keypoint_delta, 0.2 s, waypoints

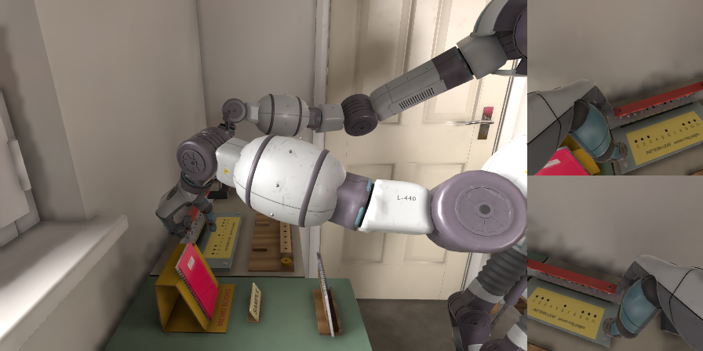R -165 375 957, 25 89 -39, -95 29 6, 36, tips 21 18 153, 21 96 155, 9 54 93. L -175 377 673, 23 90 36, 97 -23 -3, 37, tips 21 -19 154, 21 -98 154, 9 -55 93. Base. Camera 485, -1 34 94, 100 2 0

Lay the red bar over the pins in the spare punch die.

R497500493505496500514497497t500500500i502497500m500500499 L496501506505495500515497501t500500500i502503500m500501500 B500500500
